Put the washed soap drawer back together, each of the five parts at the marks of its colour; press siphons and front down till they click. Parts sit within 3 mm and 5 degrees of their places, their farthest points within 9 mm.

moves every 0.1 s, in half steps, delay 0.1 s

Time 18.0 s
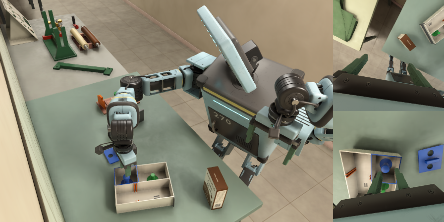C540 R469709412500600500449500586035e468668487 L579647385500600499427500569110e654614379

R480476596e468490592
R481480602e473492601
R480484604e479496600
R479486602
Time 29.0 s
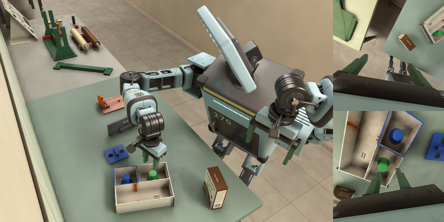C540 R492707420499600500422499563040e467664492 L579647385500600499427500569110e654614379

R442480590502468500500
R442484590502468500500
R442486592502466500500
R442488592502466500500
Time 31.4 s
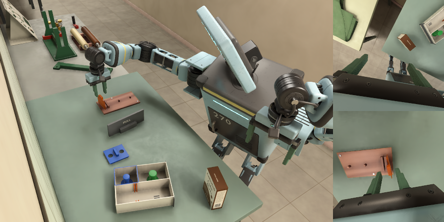C540 R424706526501600500423501436037e479669576 L579647385500600499427500569110e654614379

hold
R498510498
R497522495
R496528497
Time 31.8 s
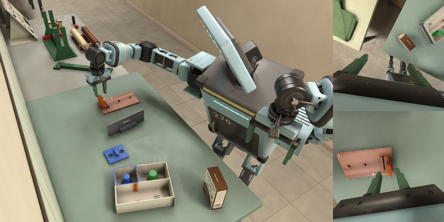C540 R424708526500600500423500436037e479670577 L579647385500600499427500569110e654614379

R500524500
R500514500
hold
hold
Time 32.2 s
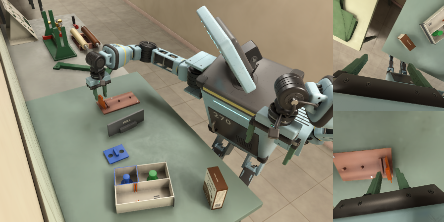C540 R423712526500600500423500436037e480670577 L579647385500600499427500569110e654614379

R500500500500500500462
hold
hold
hold
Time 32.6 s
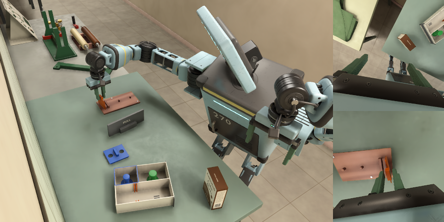C540 R423712526500600500423500436011e480670577 L579647385500600499427500569110e654614379

hold
hold
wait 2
R500478500
R503456496500502500500
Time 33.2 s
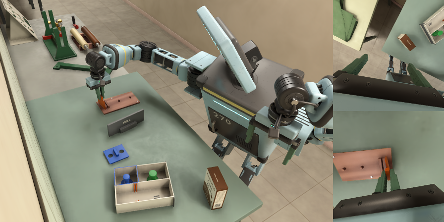C540 R423711526500600500423500436010e480670577 L579648385500600499427500569110e654614379

R509442477500504500500
R519438454500506500500
R529444429500508500500
R535456412500510500500e468488455
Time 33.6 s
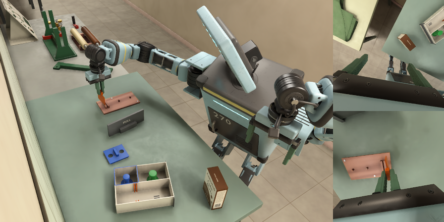C540 R426699519500600500421499439010e477669574 L579647385500600499427501569110e654614379

R539468403500510500500e467484449 Le502496500
R541474399500510500500e466484444
R543482399500510498500e468488441
R544482397498510498500
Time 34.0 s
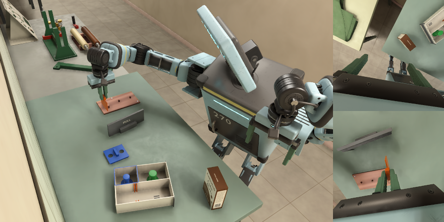C540 R436692496500600500416500446010e468666560 L579648385500600499427501569110e654614379

R542486397498510500500
R544490397500510500500
R544492397500512500500
R542492397498512500500e484472421
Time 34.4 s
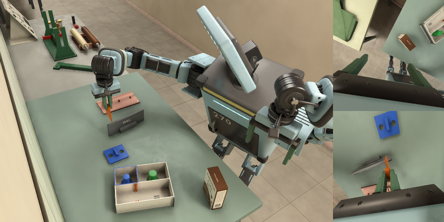C540 R445689474500600501412500453010e463663543 L579647385500600499427501569110e654614379

R542494397498510500500e489468422
R544494397498510500500e494466418
R544500397500510500500e499468415
R542498397500510500500e503472411
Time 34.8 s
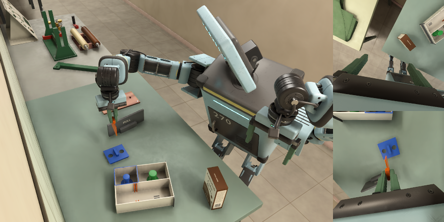C540 R455688452500600500408500460010e461656525 L579647385500600499427501569110e654613379

R541502399500510500500
R543500399498510500500
R544502397498510500500
R543504399498510500500
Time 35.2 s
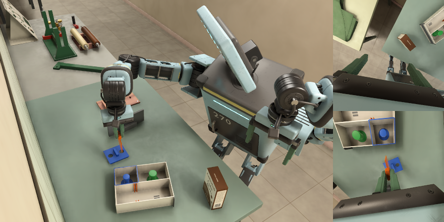C540 R463688432500600500406500467010e463654510 L579648385500600499427501569110e654614379

R543508399500510502500e533492404
R541510399500510502500e541490401
R541510399500510500500e549496402
R541510401498510500500e554500407
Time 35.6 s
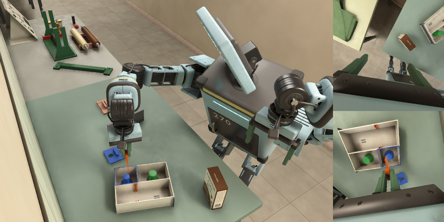C540 R473690408500600501403500475010e473652483 L579647385500600499427500569110e654614379

R538520409498508502500e557504416
R534524422498508502500
R522526447
R510532473500504500500
